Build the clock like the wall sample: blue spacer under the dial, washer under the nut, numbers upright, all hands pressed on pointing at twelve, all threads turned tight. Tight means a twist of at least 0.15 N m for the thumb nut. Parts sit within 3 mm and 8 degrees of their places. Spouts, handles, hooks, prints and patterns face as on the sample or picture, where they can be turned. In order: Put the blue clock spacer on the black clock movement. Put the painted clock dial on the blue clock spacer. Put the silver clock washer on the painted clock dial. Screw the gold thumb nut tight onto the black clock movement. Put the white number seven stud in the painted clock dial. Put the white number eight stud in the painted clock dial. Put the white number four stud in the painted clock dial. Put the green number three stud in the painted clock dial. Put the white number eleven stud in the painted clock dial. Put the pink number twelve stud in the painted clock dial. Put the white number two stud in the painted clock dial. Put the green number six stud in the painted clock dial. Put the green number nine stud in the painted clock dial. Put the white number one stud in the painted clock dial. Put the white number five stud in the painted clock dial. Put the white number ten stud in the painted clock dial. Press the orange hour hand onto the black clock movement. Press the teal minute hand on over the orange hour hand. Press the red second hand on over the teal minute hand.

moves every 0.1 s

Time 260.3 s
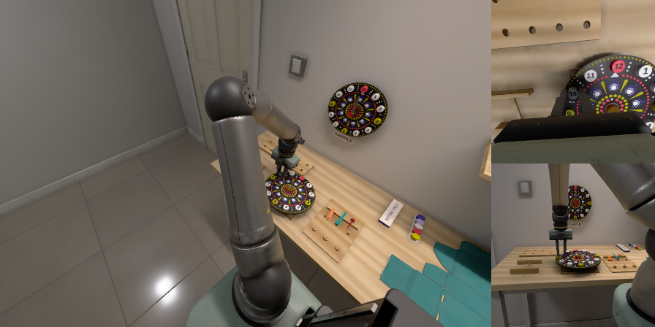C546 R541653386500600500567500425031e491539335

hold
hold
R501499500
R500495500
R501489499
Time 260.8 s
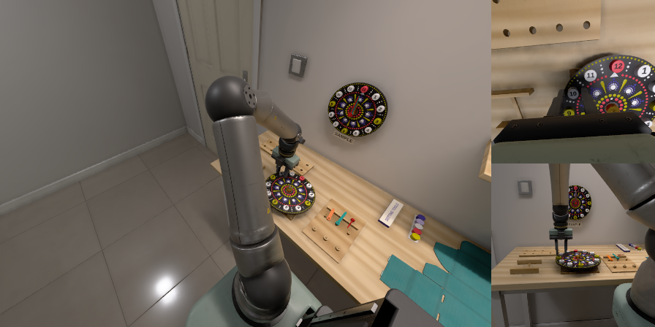C546 R541652386500600500567500425031e491539335

R504481496501499499500
R509475490
R517474479501498499500
R527476471502497498500
R532482465503497497500e514481472
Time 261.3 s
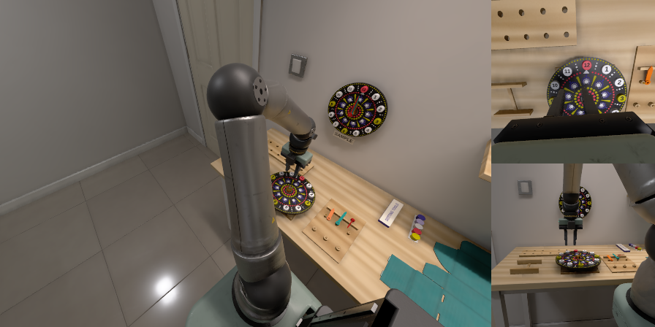C546 R550639376503600503569501428031e495530324

R534489462503497497492e515484473
R534494462503497497500e518486475
R535498462503497497500e520488477
R535502462503496496500e520490481
R535506462503496496500e520493485
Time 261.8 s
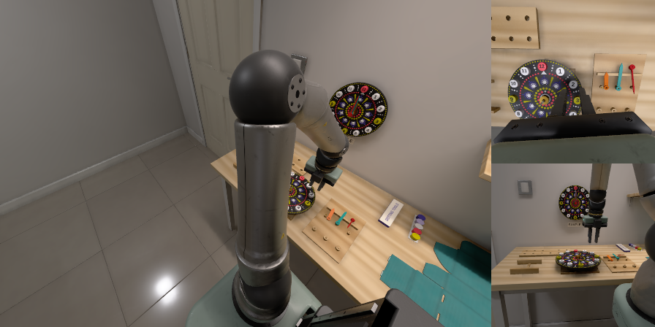C546 R569638354508599510574501433023e505523310

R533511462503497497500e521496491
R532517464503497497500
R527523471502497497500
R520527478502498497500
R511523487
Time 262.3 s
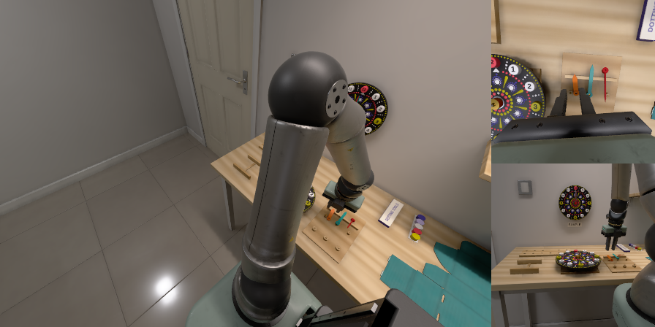C546 R583649338513598516577500436023e518523310

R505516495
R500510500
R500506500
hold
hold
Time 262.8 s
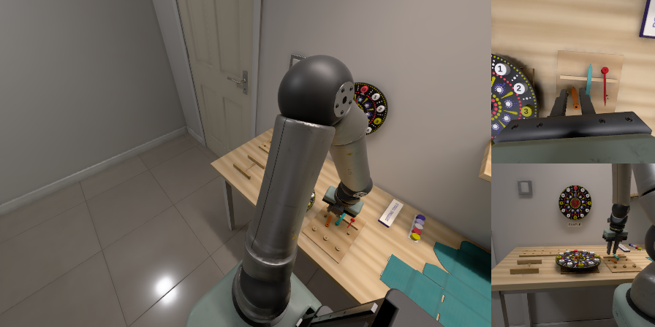C546 R584653337513598516577500436023e523525313

hold
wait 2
R498498497
R495496493499499501500
R491495488495498504500
R490495485491498506500
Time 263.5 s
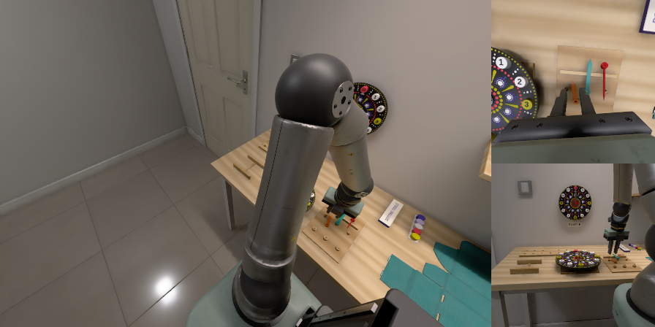C546 R582652334510599513578500438023e521524311

R490498485489497508500
R492501487489497508500
R495504492491498506500
R497505496495499504500
R499505498
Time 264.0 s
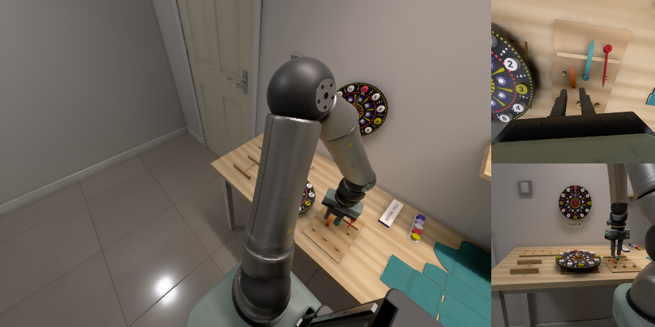C546 R578652328498600496581500441023e520527318

R500504499
R500503500
hold
hold
hold
hold
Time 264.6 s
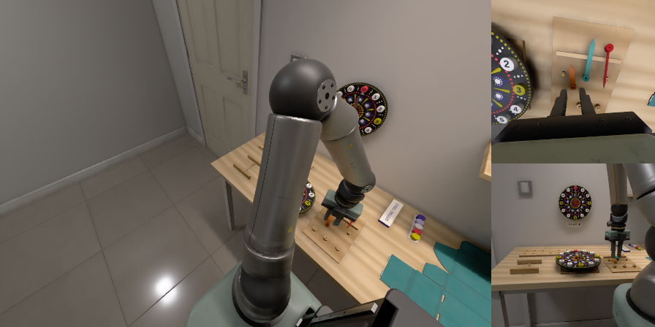C546 R578654328497600496581500441023e520527319

R500505500
R499510499
R500513499
R500514499
R500512499
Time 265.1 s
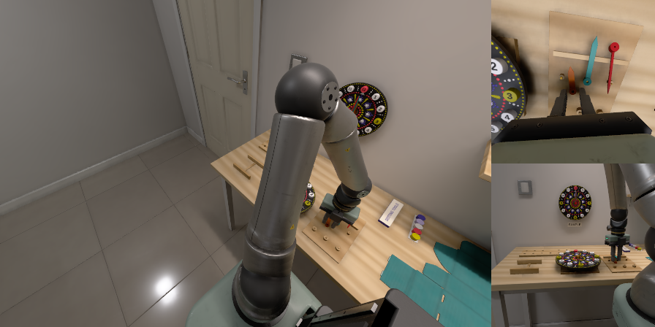C546 R578660328497600496581500441023e523530323

R499509500
R500505500
R500502500
hold
R500500500500500500477
hold
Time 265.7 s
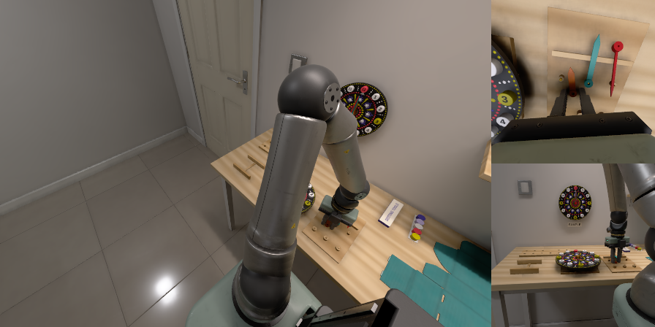C546 R578662328497600496581500441014e525531324

hold
hold
hold
R500496500
R500490500
R499483501
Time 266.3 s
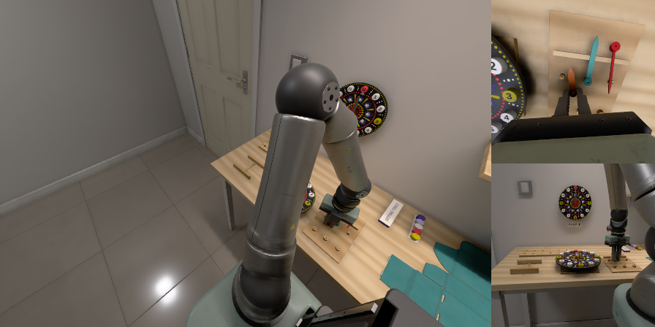C546 R578659328497600496581500441014e524530323

R497476504e482490487
R490469511500502500500
R483465518500503499500
R476469525501504499500
R472476530501505500500
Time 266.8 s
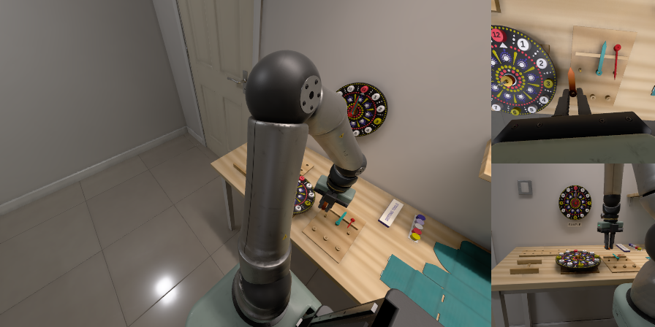C546 R569642338499600498577500437014e511523311

R470483534500506500500
R468488535501506499500
R467494536501506499500e480502502
R467498535501506500500e479505509
R470504533501506500500
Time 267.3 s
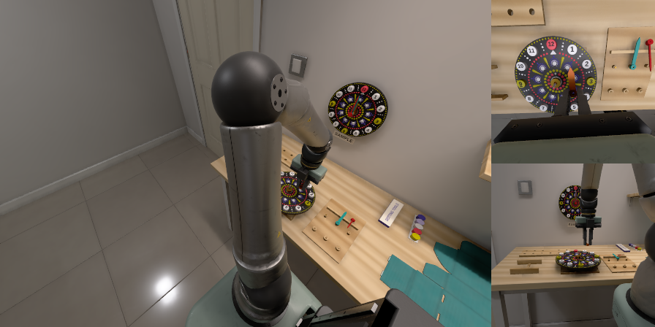C546 R552638357500600499570499428014e500523310

R476508526501505500500
R485510517501503500500
R492510508501501500500
R497507503
R500505501
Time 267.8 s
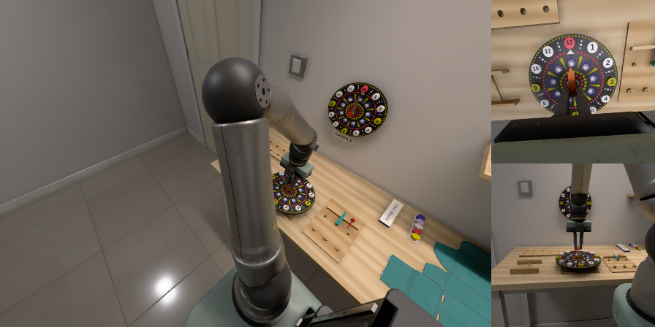C546 R546642364500600500567500426014e495526316

hold
hold
hold
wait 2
R500504500500501500500
R500508500
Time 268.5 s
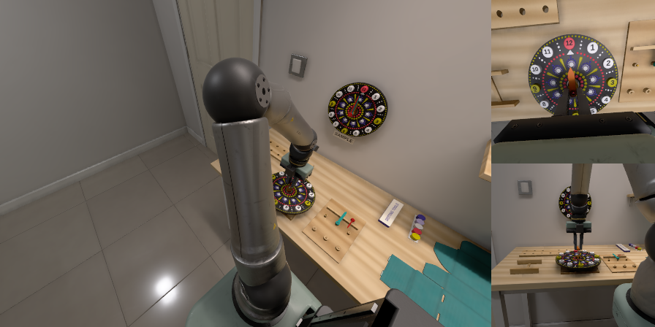C546 R546643364500600500566500425014e495526317

R500508500
R500506500
hold
hold
hold
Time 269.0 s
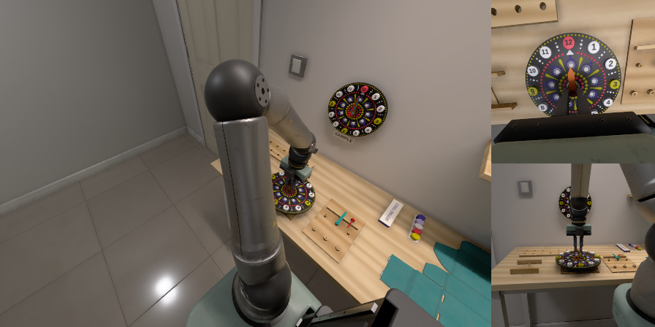C546 R546646364500600500566500425014e495527319

R500501500
R500503500
R500504500
R500504500
hold
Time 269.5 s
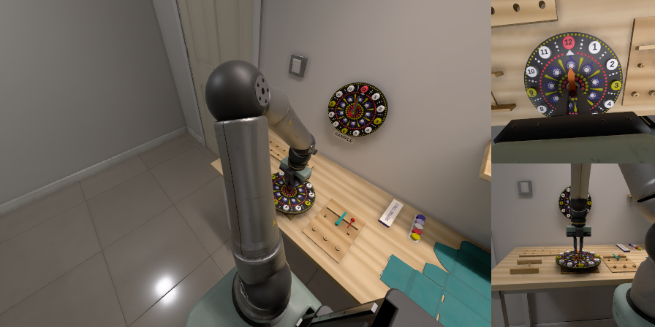C546 R546648364500600500566500425014e495528320

hold
hold
R500504500
R500508500
R500508500
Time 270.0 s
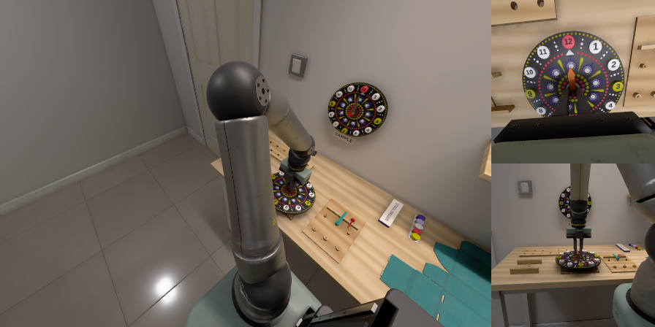C546 R546649364500600500566500425014e496529321

R500507500
R500508500
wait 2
R500503500
R500499500
R500497500
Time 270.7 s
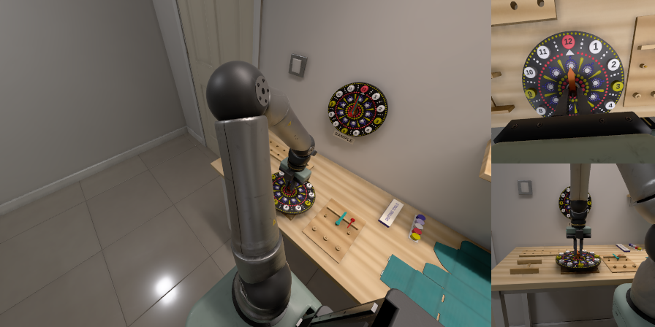C546 R546649364500600500566500425014e495528321

R500496500
hold
hold
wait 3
R500501500
R500503500500500500511
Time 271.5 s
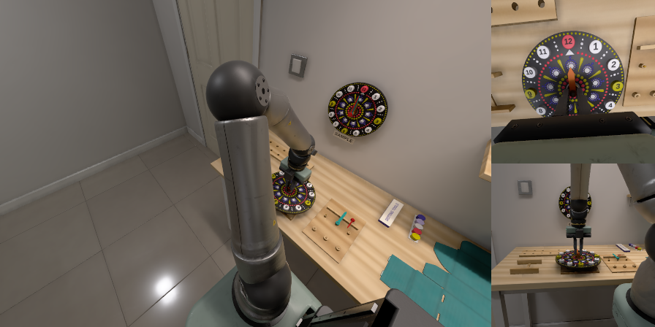C546 R546649364500600500566500425014e495528321

hold
hold
hold
hold
R500495499
R500488499
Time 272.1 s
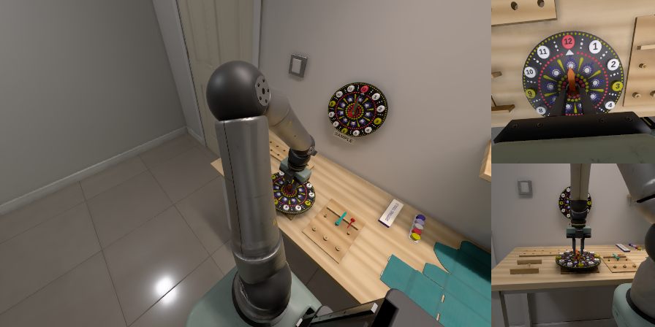C546 R546648364500600500566500425025e495528320

R502478498
R506469495
R515463488e507486470
R524462481e513486467
R532470473500501500500e518488470
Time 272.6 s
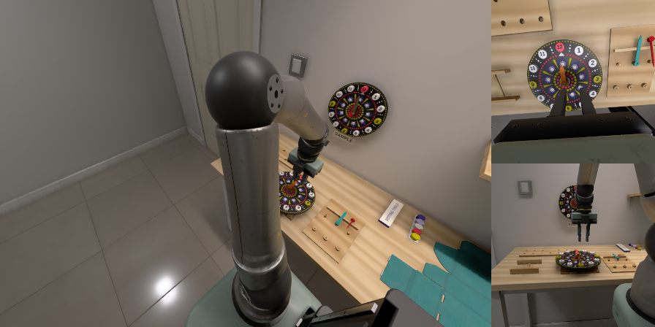C546 R552631358500600500566500425025e499521306

R538480468
R540491467
R541501466
R540511467
R538521469
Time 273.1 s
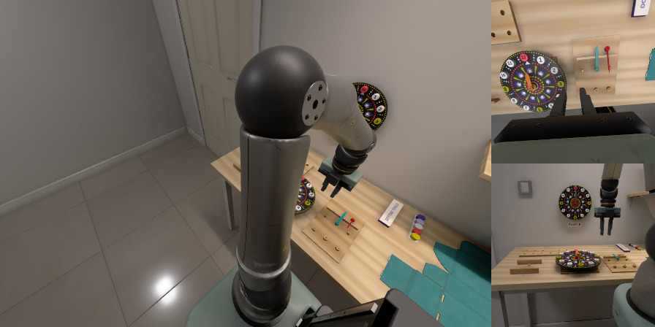C546 R574628340500600500566500424025e508520302

R533531473
R527538477
R520542484
R512541490
R505531495
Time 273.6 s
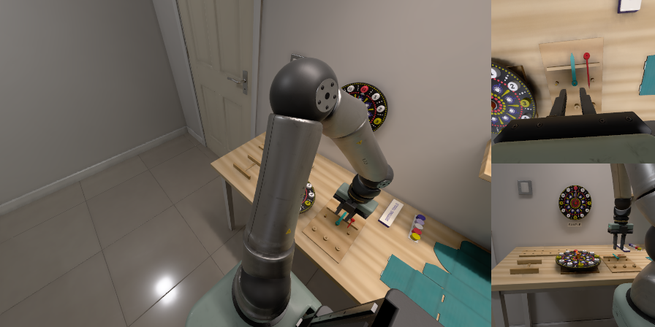C546 R586648329499600500566500424025e522528319

R502519498
R501511500
R500506500
hold
hold
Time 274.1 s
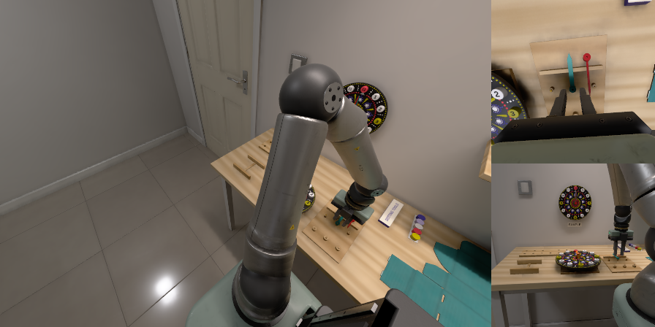C546 R587655328500600500565500424025e525530323

hold
R499504500
R499509500
R499510500
R499509500
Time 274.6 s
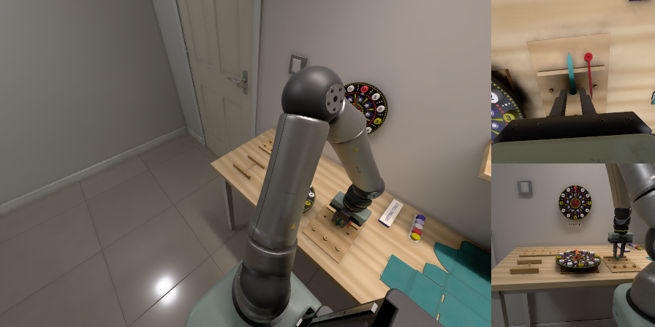C546 R587658328500600500565500424025e527531324

R500506500
hold
hold
R500500500500500500475
hold
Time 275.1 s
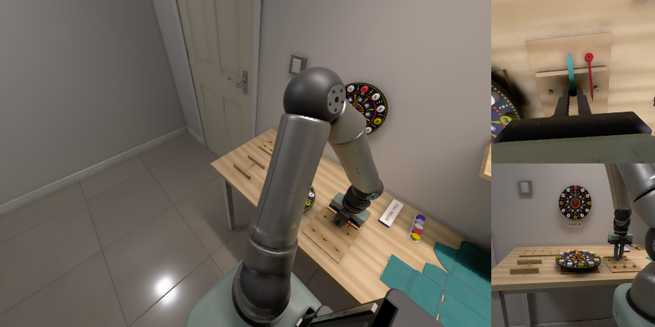C546 R587659328500600500566500424014e528532325

hold
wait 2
R500495500
R499489500
R497481502e486493493
R494474506
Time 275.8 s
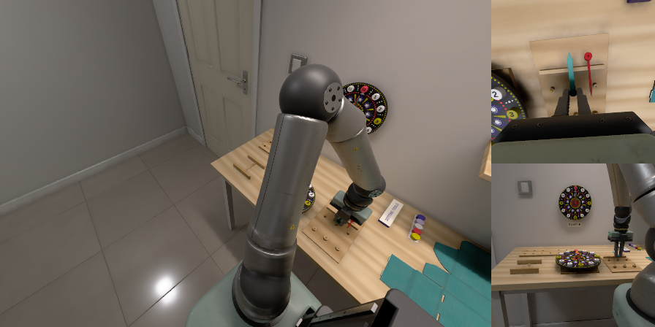C546 R586654329500600500565500424014e524530323

R485469513
R476468520
R468473526500499500500
R465480530
R462486532
